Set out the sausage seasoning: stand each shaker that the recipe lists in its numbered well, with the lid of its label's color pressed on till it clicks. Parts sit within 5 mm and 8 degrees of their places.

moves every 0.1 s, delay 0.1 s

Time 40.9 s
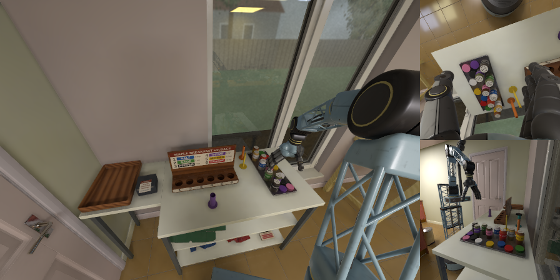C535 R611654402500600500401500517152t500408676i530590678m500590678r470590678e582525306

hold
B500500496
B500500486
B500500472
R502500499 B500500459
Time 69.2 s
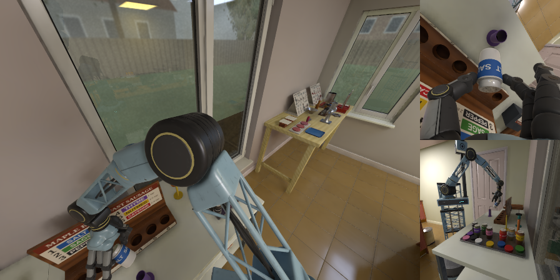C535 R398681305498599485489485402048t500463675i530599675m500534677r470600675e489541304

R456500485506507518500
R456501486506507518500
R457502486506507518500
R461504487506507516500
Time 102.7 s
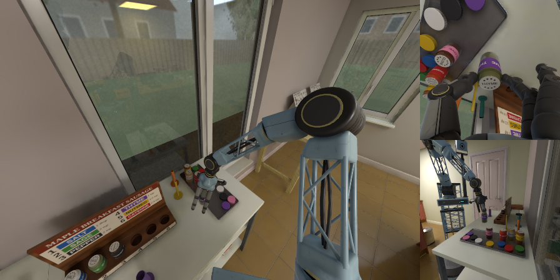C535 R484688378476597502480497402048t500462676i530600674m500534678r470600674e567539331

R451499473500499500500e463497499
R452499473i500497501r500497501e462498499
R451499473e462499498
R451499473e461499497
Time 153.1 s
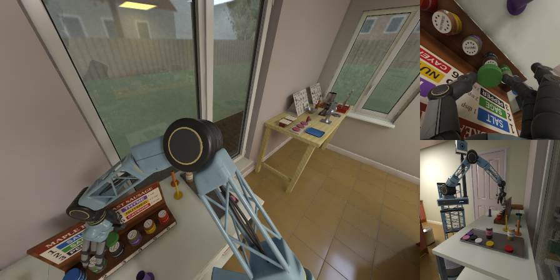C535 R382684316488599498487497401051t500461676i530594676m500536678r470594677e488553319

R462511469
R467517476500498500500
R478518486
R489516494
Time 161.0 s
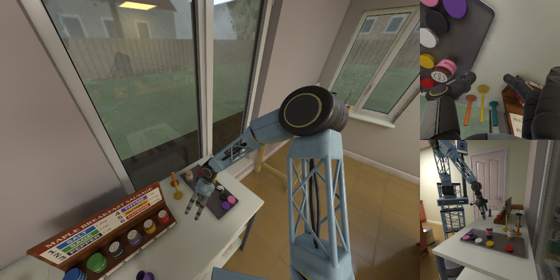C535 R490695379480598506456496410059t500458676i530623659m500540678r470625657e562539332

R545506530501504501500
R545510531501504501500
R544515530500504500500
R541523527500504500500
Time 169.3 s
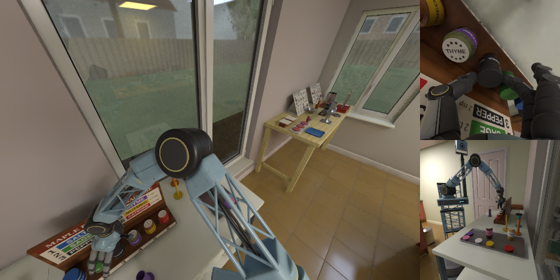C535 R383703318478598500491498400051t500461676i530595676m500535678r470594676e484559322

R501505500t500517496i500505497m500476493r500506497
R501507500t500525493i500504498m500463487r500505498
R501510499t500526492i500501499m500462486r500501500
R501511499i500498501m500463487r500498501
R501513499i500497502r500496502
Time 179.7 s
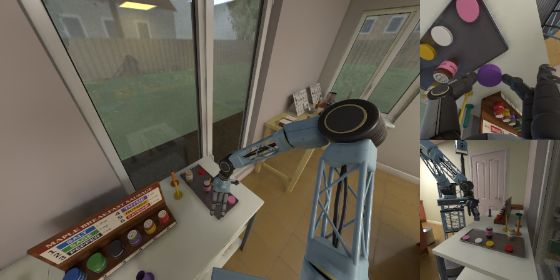C535 R506694378478597496504497400051t500461676i530607671m500535678r470601674e592547333

R448490478500502500500
R448493478500502501500r500498501
R448496477500502501500
R449499477500502501500
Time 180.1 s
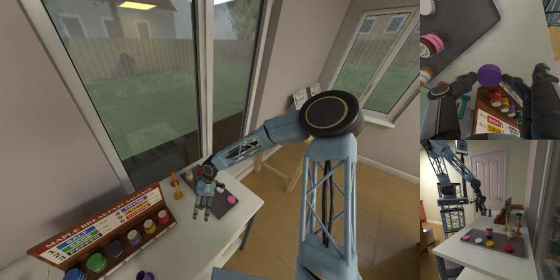C535 R482689368478597497500497400051t500461676i530602674m500535678r470597676e571542334

R448499478500502500500
R448500478500502500500
R447500477500502500500
R448500477500502501500
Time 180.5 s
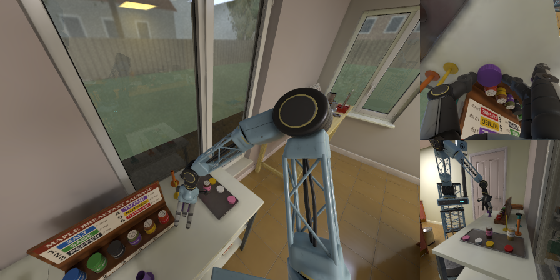C535 R460689358478597498497497400051t500461676i530602674m500535678r470596676e552541335

R448499477500502501500
R449499477500503500500
R448499477500503500500
R447500477
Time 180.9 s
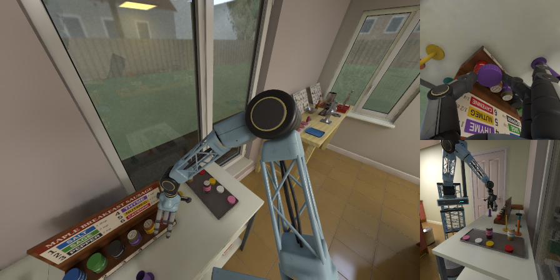C535 R438689349478597498493496400051t500461676i530602674m500535678r470596676e533542333

R448500478500502501500
R449500478500502501500
R449500477500502500500
R451502478500502500500
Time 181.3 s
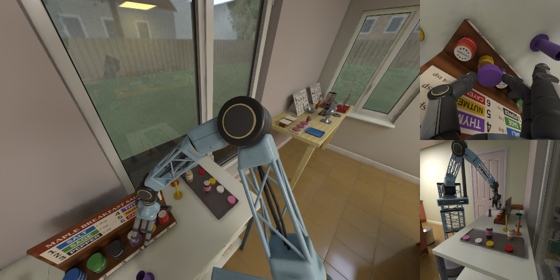C535 R419689341477597498490496401051t500461676i530602674m500535678r470596676e520545332

R456504481501502501500
R469506486501502501500
R482506492
R493504497
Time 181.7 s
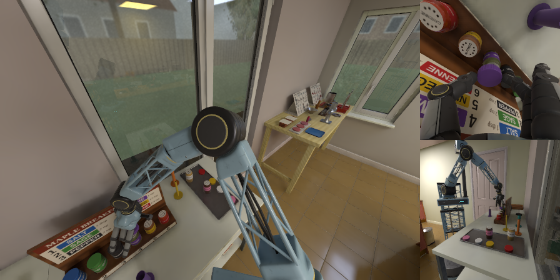C535 R401691333478597499487496401051t500461676i530602674m500535678r470596676e505549329

hold
hold
hold
R500500500
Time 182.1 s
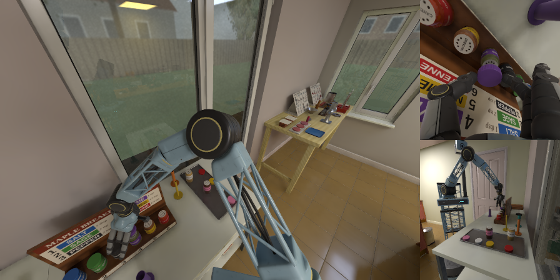C535 R399692332477597500487497401051t500461676i530602674m500535678r470596676e503550328

hold
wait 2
R500507499
R500515498
R500519498
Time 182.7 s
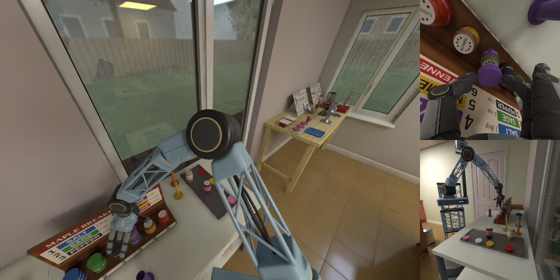C535 R399693332477597500487497401051t500461676i530602674m500535678r470596676e502551328

R500516499
R501514500
R501512500
R500511500
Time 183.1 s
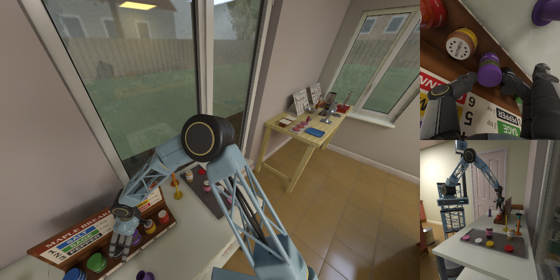C535 R399701332477597500487497401051t500461676i530602674m500535678r470596676e498555330

R500509500
R501506500
hold
R500504500
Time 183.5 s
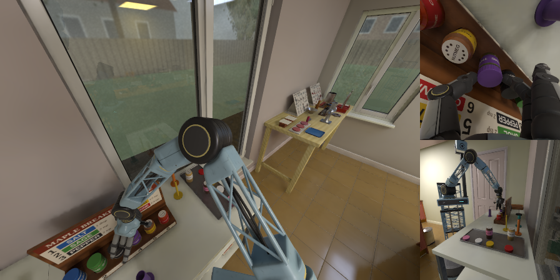C535 R399703332477597500487497401051t500461676i530602674m500535678r470596676e497555330

hold
Rt500509498i500507495m500487497r500501499
R500504500t500517496i500509494m500476493r500505497
R500505500t500525492m500463487r500504498
R500507500t500526492i500507496m500462486r500501499
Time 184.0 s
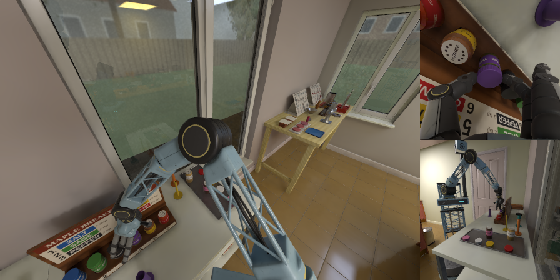C535 R399704332477597500487497401050t500462676i530603673m500535677r470597675e497555330

R500509500i500504497m500462487r500497501
R500511500i500502498
R500512500t500524493m500462486r500497501
R500513499i500495503
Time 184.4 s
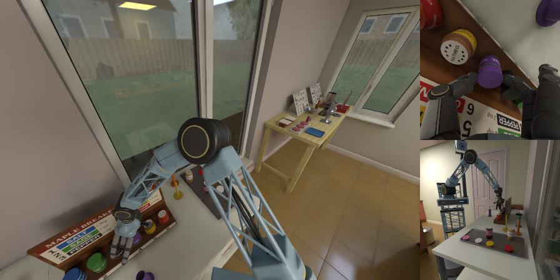C535 R398705332476597500487497401048t500463675i530608670m500535677r470596675e496556330

R500513499i500493504
R500513499
R500512500
R500507500i500497502m500462487
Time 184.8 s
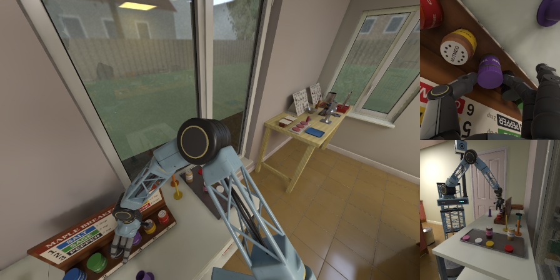C535 R398705332476597500487497401048t500463674i530601674m500535676r470595676e496556330

R500502499
R500496499
R500492499i500500499
R500492500
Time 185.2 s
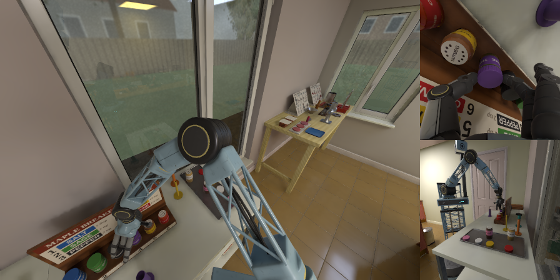C535 R399704331477597500487497401049t500463675i530599675m500535677r470595676e497555329

hold
Ri500496501
hold
hold
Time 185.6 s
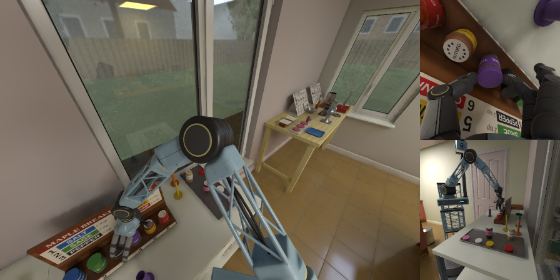C535 R399702331477597500487497401049t500463675i530599674m500535677r470595676e498555329

R501505500t500519495i500499501m500471491
R501510500t500506499i500501500m500490498
R500509500t500499500m500500501
Ri500501499m500501500
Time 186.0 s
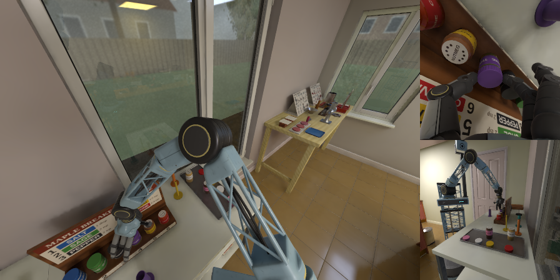C535 R399704332477597500487497401050t500462675i530596676m500536677r470595676e497556330

Rt500499500
Rt500499500
R500499499t500497500i500502499m500501500r500502499
R503490499500501500500i500502499
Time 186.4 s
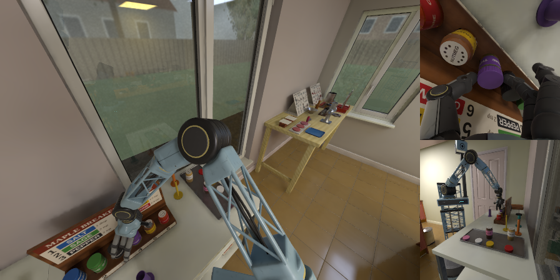C535 R399705332477597500487497401054t500461675i530596675m500538677r470595676e497556330

R508482499500502500500m500502500
R523478500500508500500m500501500
R539481501500513500500i500509495m500501500r500510495
R548488502500517500500t500499501i500514492r500515492
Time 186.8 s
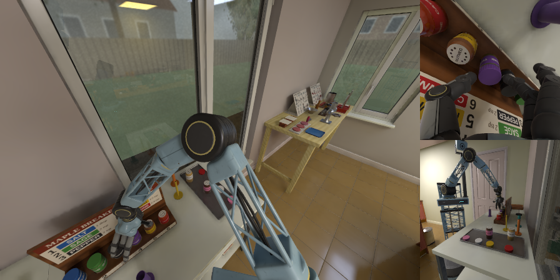C535 R405698331477597502479497402057t500459675i530598674m500539677r470597675e504547324

R551495504500519499500i500520488m500501501r500521488
R550499508500520499500i500516490r500517489
R548500511500520499500i500512491r500512491
R546500514500519499500i500506495m500501500r500506495
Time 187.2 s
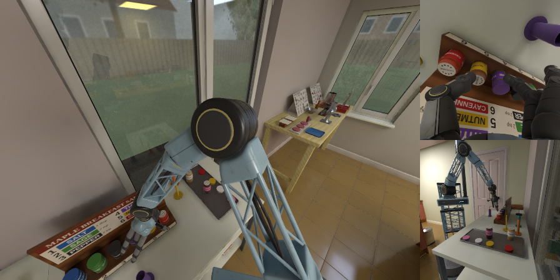C535 R423696333478597507457497410059t500458676i530618663m500540678r470618663e509538317

R544500518500519499500i500503497r500505496
R541500522500519500500i500505496
R538500524500520500500
R536500527500520499500
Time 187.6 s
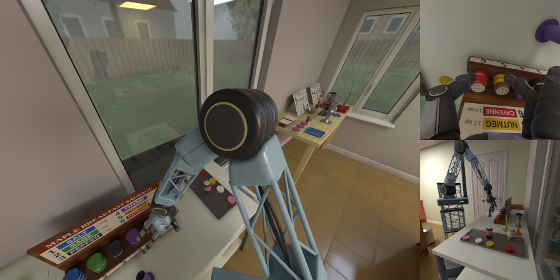C535 R442696341480597513434496425060t500458676i530622660m500541678r470623659e514532310

R534500529500519499500i500501499
R533500533500519499500
R532499535500520499500
R529499537500520499500
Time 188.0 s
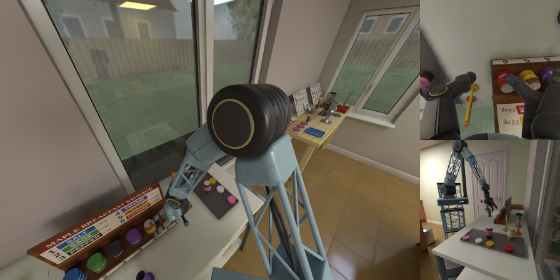C535 R458696355486597517413496450060t500458676i530625657m500541678r470623659e518530310

R527500539501519500500
R526500542501519500500
R525500544501519500500
R524500544500520499500e499508511
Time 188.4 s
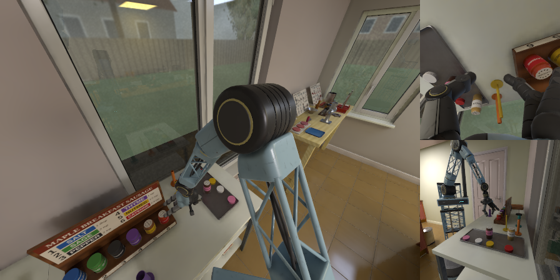C535 R469696372491597521403496477060t500458676i530625657m500541678r470623659e521532314

R524500544500520499500e498509511
R524499544501519500500
R524500545501519500500
R524500545501519500500
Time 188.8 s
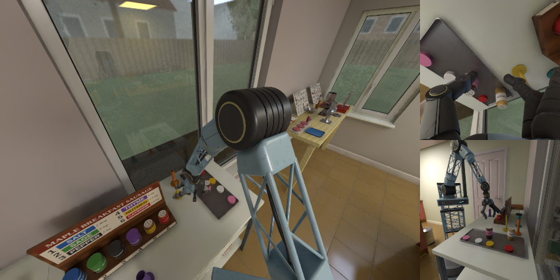C535 R480696390497597522400496505060t500458676i530625657m500541678r470623659e521535320

R523500545500520499500
R524501545501520499500
R524502545501519500500
R524506544501519500500
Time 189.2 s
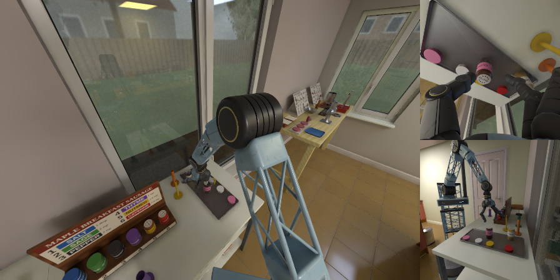C535 R490696409505597522406497533060t500458676i530625657m500541678r470623659e521542328

R524511544500519500500
R524519544501519500500
R522527541501518500500
R517536531501514500500
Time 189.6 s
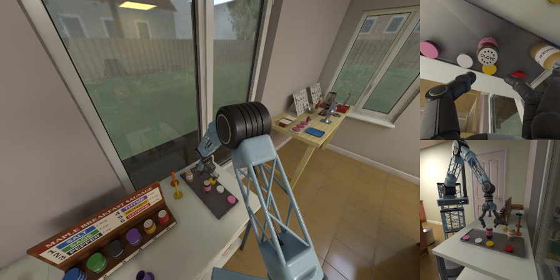C535 R498700425509598520417497555060t500458676i530625657m500541678r470623659e521549337

R511540521501509500500
R506533511
R502523504501501500500
R501511500
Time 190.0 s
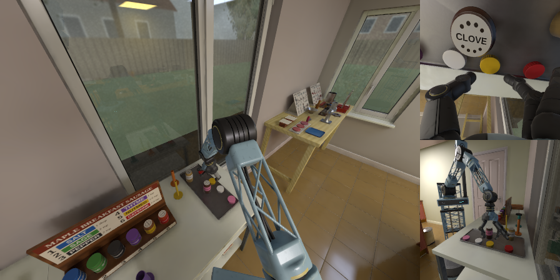C535 R504716435512598518426497567060t500458676i530625657m500541678r470623659e518564348

hold
hold
hold
hold
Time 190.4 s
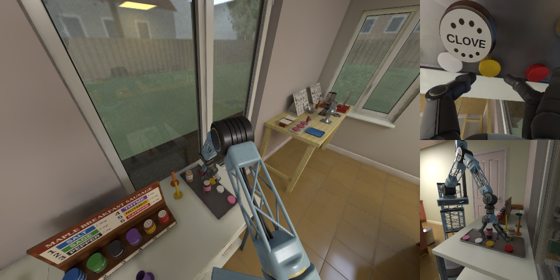C535 R504718435512597519426496567060t500458676i530625657m500541678r470623659e517565348

R499508500
R499516500
R500520499
R500516500
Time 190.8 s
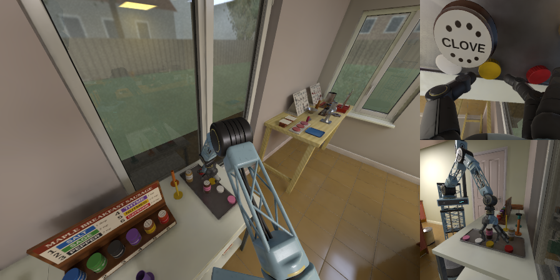C535 R504721435512597519426496567060t500458676i530625657m500541678r470623659e516567349

R500510499
R500503500
hold
hold
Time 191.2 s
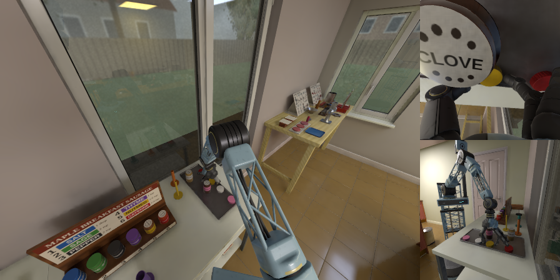C535 R504726435512597519426497567060t500458676i530625657m500541678r470623659e515570351

R500500500t500502500m500498500
R500501500t500505500m500495500
hold
Rt500505500m500495500
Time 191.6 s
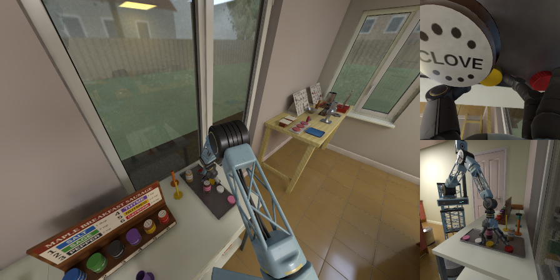C535 R504726435512597519426497567056t500459676i530625657m500538678r470623659e515570351

Rt500501500m500499500
Rt500503499i500498502m500495499r500501499
R500499500t500506499i500493506m500490498r500497503
R500491500i500493506r500492506
R500480499t500506499i500492506m500490498r500490508
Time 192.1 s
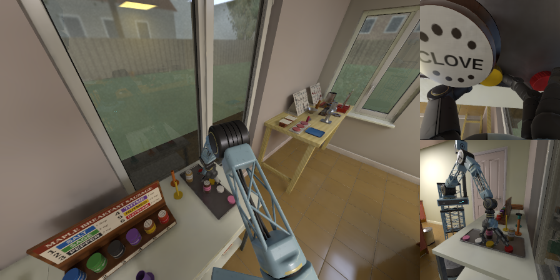C535 R504726435512597519426497567052t500461676i530623659m500537678r470622660e515570351

R499465497500498500500i500492506
R497455494500496500500t500506499i500492506r500492505
R493449490500492500500i500492505r500494504
R489450485499488500500i500492505r500494504
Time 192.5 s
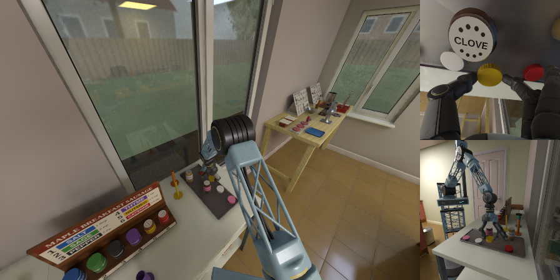C535 R503710434512597520423496564051t500461676i530612667m500536678r470610669e519557343

R485457481499485499500i500492505r500493504
R483465478500483499500i500492505r500494503
R482475477500481500500i500492504
R482482477499481500500i500495502r500496502
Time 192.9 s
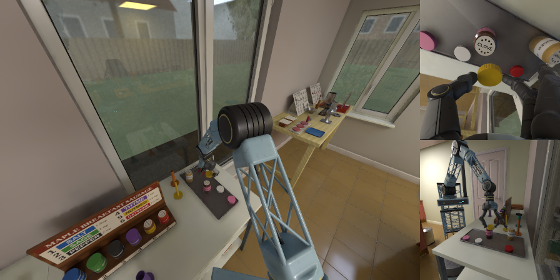C535 R497695427508597522412497548051t500461676i530604672m500536678r470603673e523547335

R483489477499481500500i500497501r500495502
R482493476499482500500i500496502
R482495476499482500500r500496502
R482497477500481500500r500497501
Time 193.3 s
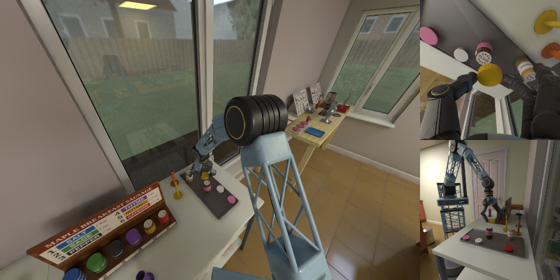C535 R489689416502597523402497519051t500461676i530597676m500536678r470597675e528539328

R482499477500481500500
R482500476499481500500
R482500477499481501500
R483500477499481501500
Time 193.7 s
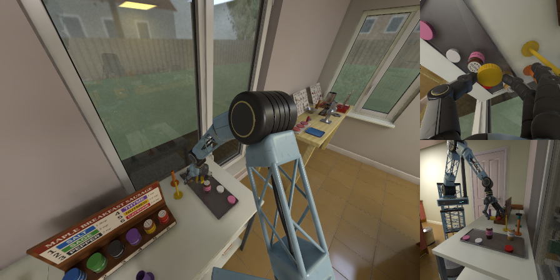C535 R481689406496597522400498491051t500461676i530595677m500536678r470594676e530537326

R482500477500482500500
R480500476500482500500
R478500475499481500500
R479500475499481500500
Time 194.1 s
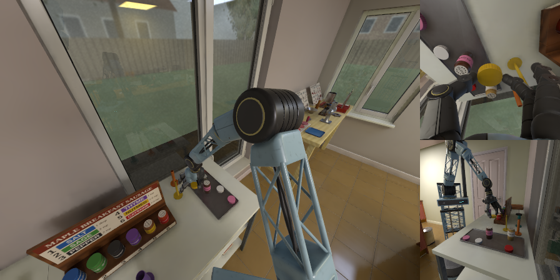C535 R474689397491597521405498468051t500461676i530595677m500536678r470594676e532536325

R477500475500481501500
R474500473500481501500
R472500472500481500500
R471500473499482500500
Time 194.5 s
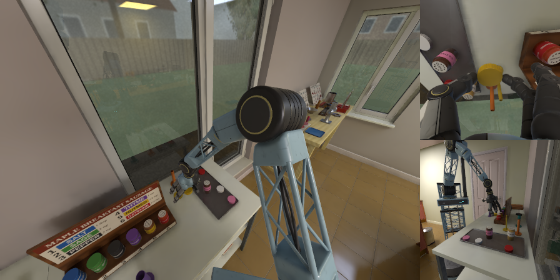C535 R464689387485597517418498443051t500461676i530595677m500536678r470594676e533535325

R469500471499482500500
R468500471500481501500
R466500470500481501500
R465500469500481500500
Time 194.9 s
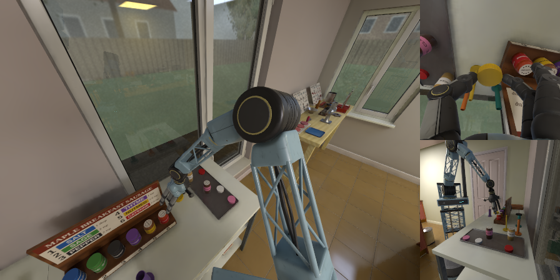C535 R451689375481597513436498423051t500461676i530595677m500536678r470594676e531536326

R463500468500481500500
R461500468499481500500
R459499467499481501500
R459501468500481501500
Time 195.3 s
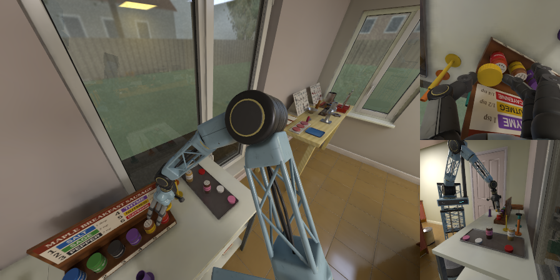C535 R433689360479597506463498407051t500461676i530595677m500536678r470594676e525541329

R461502469500483500500e478511504
R465504471500485500500
R474506479500489501500
R485507488500493501500
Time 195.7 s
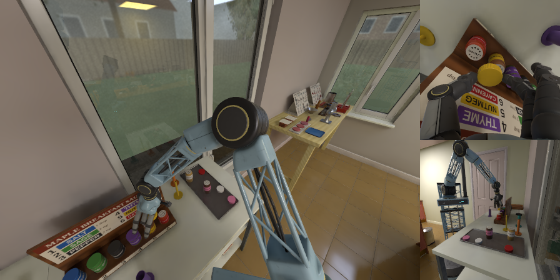C535 R418690347478597501486498401051t500461676i530595677m500536678r470595676e517545331

R494505495
hold
hold
hold
